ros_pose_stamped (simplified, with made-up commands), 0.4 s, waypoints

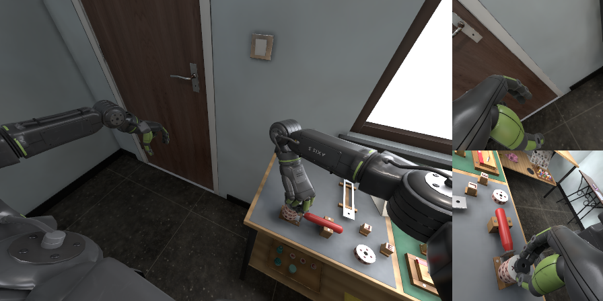R 454 -18 80, 0 0 -100, -68 -73 0, 19, tips 15 27 124, 24 63 125, 6 60 124, -10 42 57, -22 41 51. L 450 509 105, 0 -1 -100, -100 1 0, 60, tips 15 -9 125, 24 -84 125, 6 -84 126, -10 -40 66, -22 -39 59. Base. Camera 97 41 561, 66 32 -67, 44 -90 0
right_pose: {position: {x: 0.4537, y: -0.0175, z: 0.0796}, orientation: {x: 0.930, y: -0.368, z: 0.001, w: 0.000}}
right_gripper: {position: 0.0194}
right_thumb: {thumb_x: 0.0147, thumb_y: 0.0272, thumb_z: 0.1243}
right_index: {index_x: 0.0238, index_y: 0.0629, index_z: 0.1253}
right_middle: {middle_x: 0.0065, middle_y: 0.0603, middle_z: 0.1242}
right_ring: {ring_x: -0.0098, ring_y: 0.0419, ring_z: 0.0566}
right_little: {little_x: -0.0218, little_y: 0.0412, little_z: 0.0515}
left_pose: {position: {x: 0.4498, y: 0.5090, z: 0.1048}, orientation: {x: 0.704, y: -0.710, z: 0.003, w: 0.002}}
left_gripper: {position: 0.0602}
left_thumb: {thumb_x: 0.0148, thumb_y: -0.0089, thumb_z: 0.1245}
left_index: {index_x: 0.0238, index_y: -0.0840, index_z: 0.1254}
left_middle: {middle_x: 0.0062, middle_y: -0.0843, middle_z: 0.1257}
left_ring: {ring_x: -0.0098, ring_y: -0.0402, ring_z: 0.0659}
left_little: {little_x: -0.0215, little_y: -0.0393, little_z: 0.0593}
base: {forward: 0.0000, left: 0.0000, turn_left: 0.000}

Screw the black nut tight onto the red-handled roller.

right_pose: {position: {x: 0.4542, y: -0.0185, z: 0.0792}, orientation: {x: 0.683, y: -0.731, z: 0.004, w: -0.003}}
right_gripper: {position: 0.0044}
right_thumb: {thumb_x: 0.0172, thumb_y: 0.0409, thumb_z: 0.1210}
right_index: {index_x: 0.0229, index_y: 0.0567, index_z: 0.1230}
right_middle: {middle_x: 0.0063, middle_y: 0.0543, middle_z: 0.1216}
right_ring: {ring_x: -0.0107, ring_y: 0.0426, ring_z: 0.0558}
right_little: {little_x: -0.0217, little_y: 0.0419, little_z: 0.0507}
left_pose: {position: {x: 0.4498, y: 0.5085, z: 0.1050}, orientation: {x: 0.707, y: -0.707, z: 0.000, w: 0.000}}
left_gripper: {position: 0.0603}
left_thumb: {thumb_x: 0.0148, thumb_y: -0.0085, thumb_z: 0.1245}
left_index: {index_x: 0.0238, index_y: -0.0850, index_z: 0.1254}
left_middle: {middle_x: 0.0062, middle_y: -0.0848, middle_z: 0.1257}
left_ring: {ring_x: -0.0099, ring_y: -0.0400, ring_z: 0.0658}
left_little: {little_x: -0.0210, little_y: -0.0394, little_z: 0.0594}
base: {forward: 0.0000, left: 0.0007, turn_left: 0.000}
